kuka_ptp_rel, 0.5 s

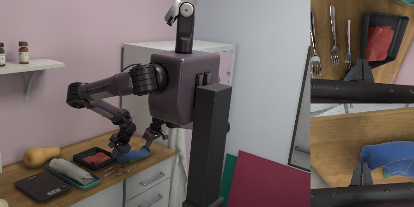R joints -19 8 3 106 -18 -64 20, 430 -255 919, 37 -1 -93, 1 100 0, 2. L joints 71 19 -119 101 -39 -54 67, 432 9 953, 53 -10 -84, 85 2 53, 2. Torso joints 941. Base. Camera -739 1156 1708, 60 -75 -27, -77 -64 6

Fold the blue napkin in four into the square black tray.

R: PTP_REL {A1 0.57, A2 0.23, A3 -0.41, A4 -1.23, A5 0.49, A6 0.81, A7 -0.15}
R: GRIP(12.1)
L: PTP_REL {A1 0.86, A2 0.69, A3 1.51, A4 0.08, A5 -1.65, A6 1.17, A7 -0.05}
L: GRIP(2.6)
